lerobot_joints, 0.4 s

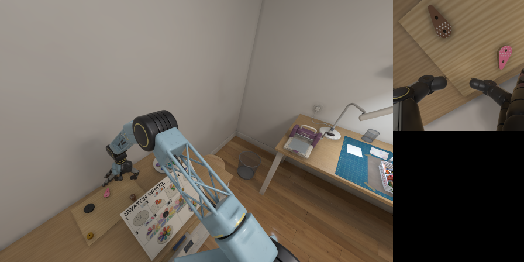R joints -31 62 12 74 -10 43 -47, 704 523 869, 0 8 -100, -2 100 8, 42, tips 0 -34 158, 30 124 157, 0 32 160, -30 124 157. Torso joints 594. Base. Camera 24 188 1757, 77 -15 -63, -19 -98 0
{"j1.pos": -30.8, "j2.pos": 61.7, "j3.pos": 12.0, "j4.pos": 73.7, "j5.pos": -9.9, "j6.pos": 42.7, "j7.pos": -47.5, "grip.pos": 28, "thumb_x.pos": 0.0, "thumb_y.pos": -34.0, "thumb_z.pos": 157.8, "index_x.pos": 30.3, "index_y.pos": 124.4, "index_z.pos": 157.4, "middle_x.pos": 0.0, "middle_y.pos": 31.7, "middle_z.pos": 160.3, "ring_x.pos": -30.3, "ring_y.pos": 124.2, "ring_z.pos": 157.4, "t1.pos": 594.3, "forward.pos": 0.0, "left.pos": 0.0, "turn_left.pos": 0.0}

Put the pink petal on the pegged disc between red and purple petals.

{"j1.pos": -38.6, "j2.pos": 64.9, "j3.pos": 12.3, "j4.pos": 66.7, "j5.pos": -10.0, "j6.pos": 45.8, "j7.pos": -42.5, "grip.pos": 28, "thumb_x.pos": 0.0, "thumb_y.pos": -34.5, "thumb_z.pos": 157.9, "index_x.pos": 30.3, "index_y.pos": 125.9, "index_z.pos": 156.1, "middle_x.pos": 0.0, "middle_y.pos": 31.8, "middle_z.pos": 160.2, "ring_x.pos": -30.3, "ring_y.pos": 124.6, "ring_z.pos": 156.9, "t1.pos": 594.3, "forward.pos": 0.0, "left.pos": 0.0, "turn_left.pos": 0.0}
